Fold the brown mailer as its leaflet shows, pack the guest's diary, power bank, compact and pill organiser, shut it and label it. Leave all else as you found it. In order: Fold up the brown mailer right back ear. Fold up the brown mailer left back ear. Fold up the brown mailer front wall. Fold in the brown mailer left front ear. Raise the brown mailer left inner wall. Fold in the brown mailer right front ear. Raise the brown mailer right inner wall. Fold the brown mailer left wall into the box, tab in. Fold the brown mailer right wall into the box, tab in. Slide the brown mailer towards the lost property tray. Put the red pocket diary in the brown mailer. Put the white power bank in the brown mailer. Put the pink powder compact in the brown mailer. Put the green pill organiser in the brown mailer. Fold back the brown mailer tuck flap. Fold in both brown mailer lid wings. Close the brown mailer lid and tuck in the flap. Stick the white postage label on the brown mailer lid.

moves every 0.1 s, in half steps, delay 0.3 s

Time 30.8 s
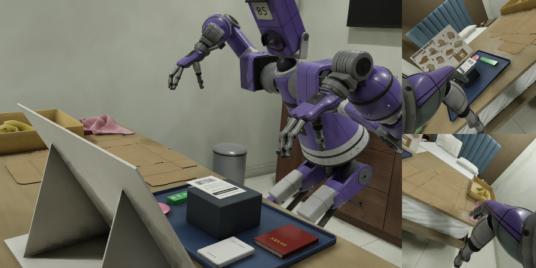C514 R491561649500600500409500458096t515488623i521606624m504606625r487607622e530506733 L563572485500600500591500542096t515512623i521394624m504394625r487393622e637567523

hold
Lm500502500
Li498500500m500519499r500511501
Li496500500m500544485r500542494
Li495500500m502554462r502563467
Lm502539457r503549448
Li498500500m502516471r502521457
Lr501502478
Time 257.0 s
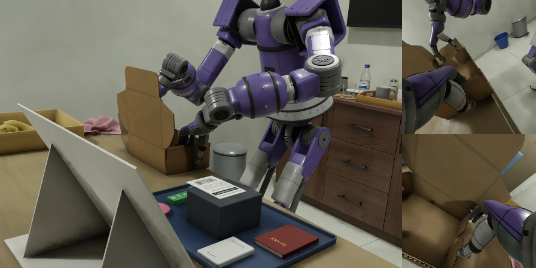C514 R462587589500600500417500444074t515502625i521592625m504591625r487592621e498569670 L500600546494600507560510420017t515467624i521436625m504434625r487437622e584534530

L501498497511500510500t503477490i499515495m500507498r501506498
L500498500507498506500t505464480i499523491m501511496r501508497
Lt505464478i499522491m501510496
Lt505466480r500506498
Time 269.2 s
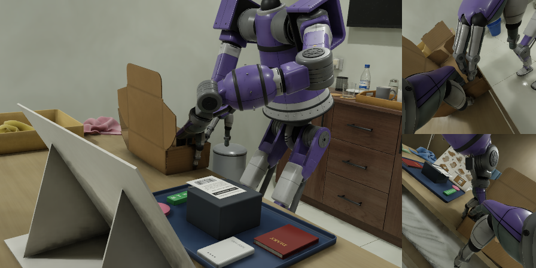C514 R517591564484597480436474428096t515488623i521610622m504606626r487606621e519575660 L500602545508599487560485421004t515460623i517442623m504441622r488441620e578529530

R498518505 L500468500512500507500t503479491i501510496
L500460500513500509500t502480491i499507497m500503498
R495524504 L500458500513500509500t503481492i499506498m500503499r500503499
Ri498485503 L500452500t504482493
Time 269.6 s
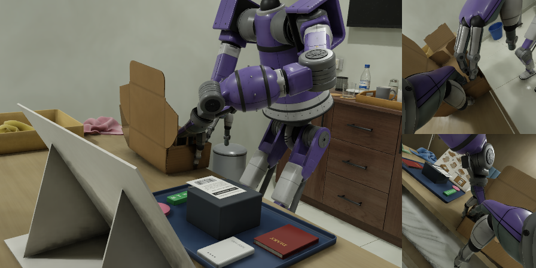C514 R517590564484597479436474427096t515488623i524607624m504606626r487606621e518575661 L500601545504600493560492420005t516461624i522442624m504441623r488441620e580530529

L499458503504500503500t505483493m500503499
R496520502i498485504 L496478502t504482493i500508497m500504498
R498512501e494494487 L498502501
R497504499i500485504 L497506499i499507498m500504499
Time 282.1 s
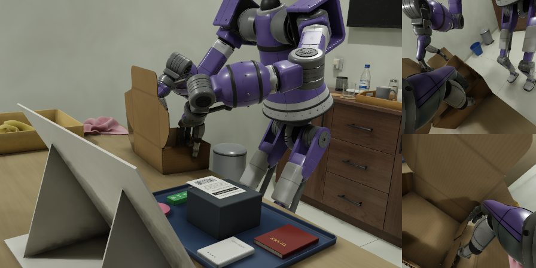C514 R464586590501600501414501450070t515504624i521587626m504590625r488590621e497568671 L500594544499600500526500403010t516463625i521437625m504438625r488443621e572529531

Ri500496499 Li500495500m500497501
Ri500497499 Li500496500m500500501r500495501
Ri500497500 Lm500502500
Lr500499500
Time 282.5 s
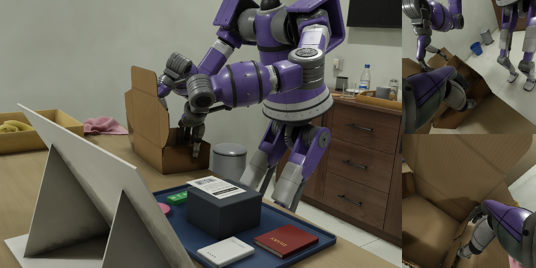C514 R465587590501600501414501450070t515504624i521587626m504590625r488590621e497568671 L500594544499600500526500403022t516469625i521431626m504433625r488437621e572529531

hold
Ri500498500 Li501501499
hold
Ri500499501m501501501 L497504499500498500500i501502500
L492510497500492500500i500502500m500502499
R501508502503500496500t500501500i500498501m500498500r500499500 L487516495503488501500
R503510501504500494500 L483522492505486502500
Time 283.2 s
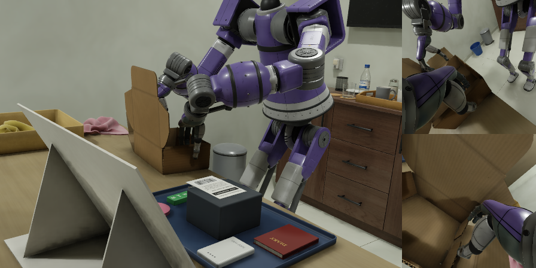C514 R465587590501600501414502450070t515504624i521588625m504590625r488590621e497568671 L500594544499600500526500403027t515473625i521428625m504433626r488433621e572529531

Ri500501500m500500499r500497500 L487524491508486503500i500502500
R504512503504500494500t500506501i500498500m500499500 L491520491508490503500
Rt500507500i500497500 L496514495508494503500i499500500
R501512502505500496500t500506500m500499500 Lm501501500
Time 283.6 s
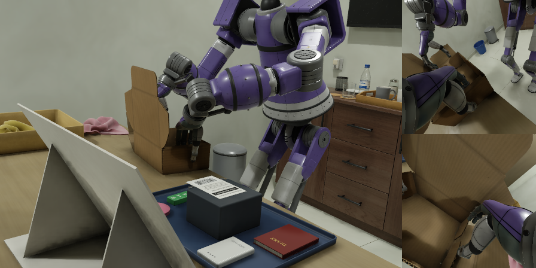C514 R465586590502600501414502450070t515504624i521588626m504589626r488590621e497568670 L497597543499600502533502406026t515473625i521430625m504434625r488433621e571531532

R501512502t500504500i500496500m500499500
Rt500496500i500498500m500499500 Li500501500
Rm500499500 L499502498i500502500m500501500
Rm500499500 Li500503500
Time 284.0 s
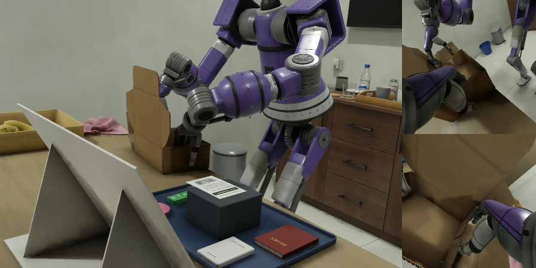C514 R465586591503600502414504450063t515511625i521588625m504588625r488587621e497568670 L496600543497600507537508408025t515473625i521430625m504434625r488433621e571533533

hold
Ri501497500
Li501502500m499501500
Li501503500
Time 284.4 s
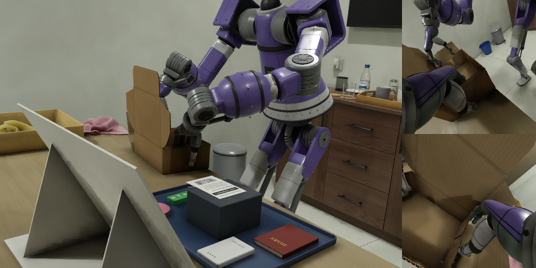C514 R465587591503600502414504450065t515507625i521588625m504587625r488587621e497568670 L496600543497600507537508408025t515473625i521432625m505434625r488433621e571533533

Ri500496501m500501500
hold
Lm500499500
hold
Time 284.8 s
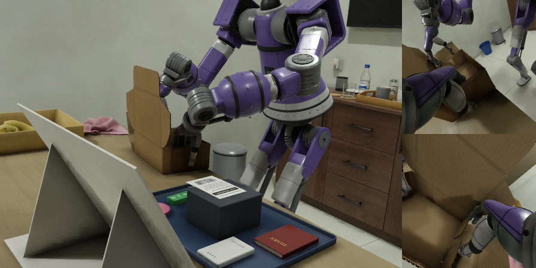C514 R465587591503600502414504450065t515507625i521588625m504586625r488587621e497568670 L496600543497600507537508408024t515473625i521433625m504434625r488433621e571533533

Ri500496501 Li499502500
Lt500495500i499501500m500505500r500504500
Ri500495501
Ri500495500 Lt500495500m500505500r500504500
Lt500495500m500499500r500504500
Lt499495500r500504500
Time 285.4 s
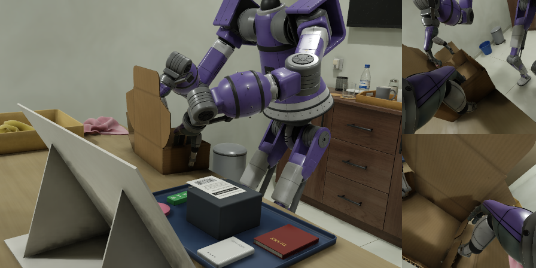C514 R465586591503600502414504450065t515507625i521588626m504587625r488587621e497568670 L496600543497600507537508408022t515472625i521433626m504435625r488434621e571533533

Rm500502500 Lt499495500r500504500
Lt500499500i500501500m501501500r500501500
Rm500501499 Lt501492497i500505499m501504499r500502499
Ri501494500m500501499 Lt501485494i500509497m500506498r500503499
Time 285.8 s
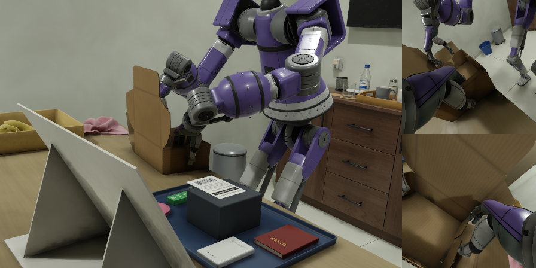C514 R465587591503600502414503450065t515507625i521588626m504587625r488587621e497568670 L496600543497600507537508408015t515465625i521434626m503436626r487439622e571533533

Lt502481492i500511496m500506497
Lm500504498
Ri500494500 Li500507498r500502500
hold
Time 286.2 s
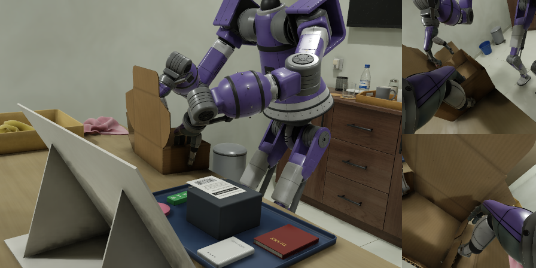C514 R465587591503600502414504450065t515507625i521588625m504587625r488587621e497568670 L496600542497600507537507408008t516462624i521438625m504439625r487441621e571533533

Lr501502499
Lt501486494r501502499
Rm501501501 Lr500503499
Lt500486495r500502499
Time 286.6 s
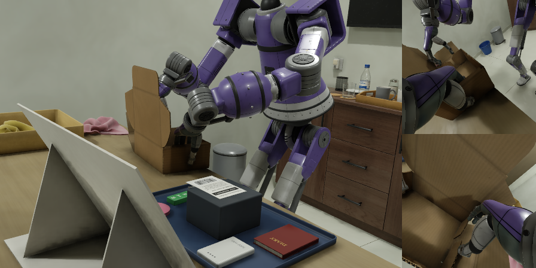C514 R465587591503600502413504450065t515507625i521588625m504587625r488587621e497568670 L497600542497600507537507408005t516459623i521439624m504440624r487442621e571533533

hold
Li499507498
Ri500494500
hold
Rm499500500 L496498502
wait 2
Ri500493501m500499500 Lm500503499
Rm500499499
Lr500503499
hold
Rm500501500
hold
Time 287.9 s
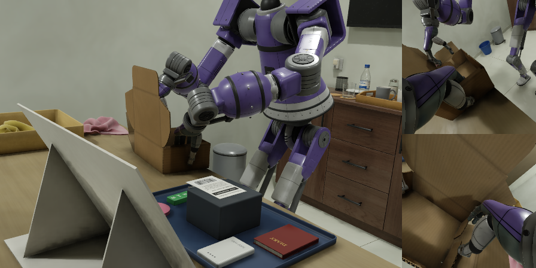C514 R465587591503600502414504450065t515507625i521587626m504586625r488587621e497568670 L497600542497600507537507408005t515459623i521439624m504440624r488443621e571533533

Rm500502500
Lt500487495
hold
Rm500502500 L496500502
L498502501497500499500
L498504501496500500500
L497506499495500498500t500486495i500508498m500504499r501504498
Ri501493500 L499506498
hold
Lr500503499
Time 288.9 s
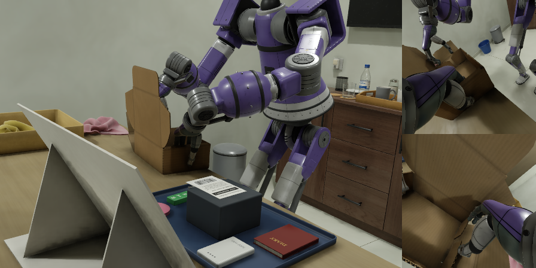C514 R465587590503600502414504450065t515507625i521587626m504587625r488587621e497568670 L497601542497600505537505407005t515459623i521439624m504441624r487443621e571533533

hold
Rm500501501
hold
Ri499496500
Ri499497500
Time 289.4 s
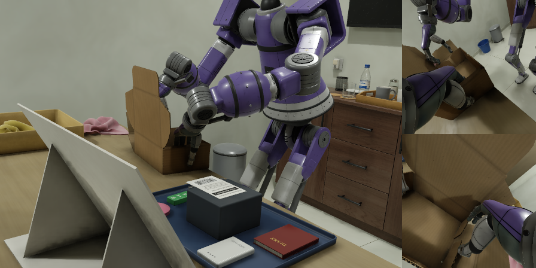C514 R465587591503600502414504450064t515507625i522585625m504588625r488587621e497568670 L497601542498600504537504407004t515459623i521439625m504441624r487443621e571533533

Ri499498500m500499500
hold
Ri500499500m500499499
R503506501t500497500i501502500m500502499r500502500
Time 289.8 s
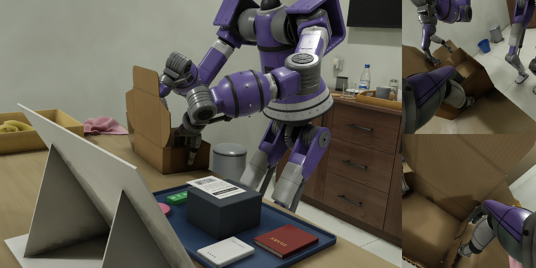C514 R465587591503600502414504450064t515507625i521584625m504588626r488587621e497568670 L497601542498600504537504407004t515459623i521439625m504441624r487443621e571533533

R509480500503498496500t500492500i501509501m500508500r500508500
R521454497502496499500t500487500i501516500m500514500r500511500
R554456484496494506500t500484499i500518499m500516500r500513500e501498484
R589482474493492510500i500511498e506502493
R606502468491490513500r500507500e517510494
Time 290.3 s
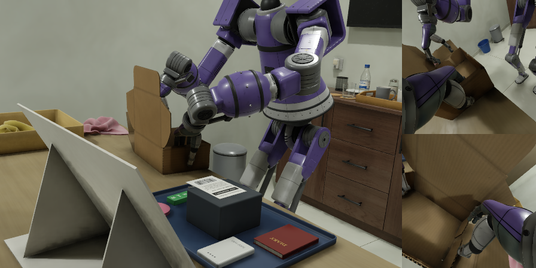C514 R466586591504600503414505449071t515504625i521589626m504591625r488591621e497568670 L497601542498600504537504407004t515459623i521439625m504441624r487443621e571533533

R609506464491488513500r500504500e532516487
R609508464490488511500r500503500e542520481
R609508464491488513500
R608508463491488513500
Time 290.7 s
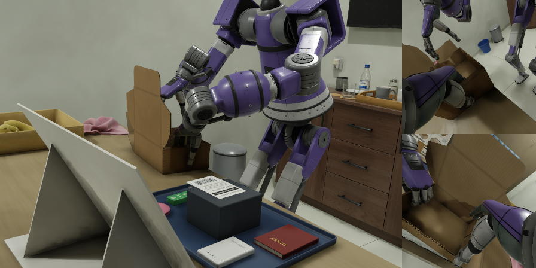C514 R482580586497600498417497445096t515489623i521605624m504606625r488604621e498568667 L496601542498600504537504407004t515459623i521439625m504441624r487443621e571533533

R600508458490490511500
R577514442493492508500 Lt500487495r501504498
R552518427e529490444
R532518423499498503500e503476437
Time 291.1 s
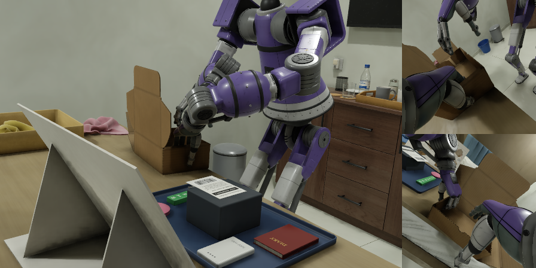C514 R504581579488599491422485439096t515488623i521606624m504606625r488607621e507572662 L496601542498600504537504407004t515459623i521439625m504441624r487443621e571533533

R518516434e485470443
R507510464e485480467
R502502486499498498500
hold
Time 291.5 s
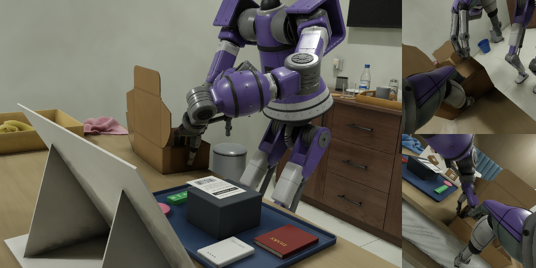C514 R516584565484598487425479437096t515488623i521606624m504606625r488607621e513570651 L496601542498600504537504407004t515459623i521439625m504441624r488443621e571533533

hold
hold
hold
hold
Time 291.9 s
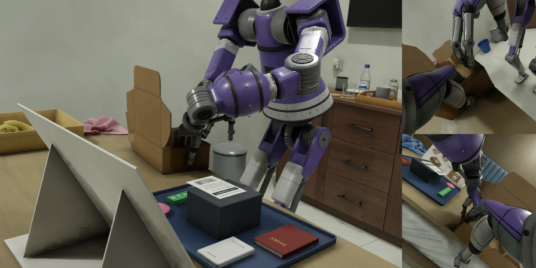C514 R517585560484598487426479436096t515488623i521606624m504606625r488607621e511567647 L496601542498600504537504407004t515459623i521439625m504441624r488443621e571533533

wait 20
Lt500488495i499508497m501504498
hold
hold
hold
hold
hold
hold
hold
hold
hold
hold
hold
hold
hold
hold
hold
R498510501e493498503
R496518500e486496504
R496522500e484496503
R500520500e487496501
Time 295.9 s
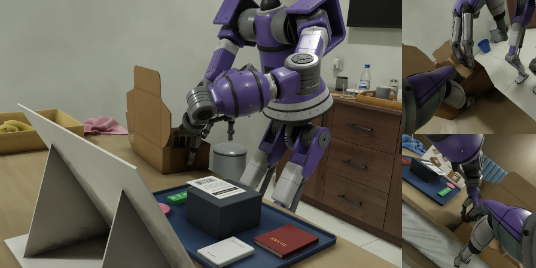C514 R517586560484598487426479436096t515488623i521606624m504606625r488607621e511568647 L496601542498600504537504407004t515460623i520440624m505441624r488443620e571533533

R500520500e487494501 L500506500497500499500
R500518500e487494501 L500506500495500498500
R498522501 L500508500495500498500
R497524499i501497501 L500508500496500497500
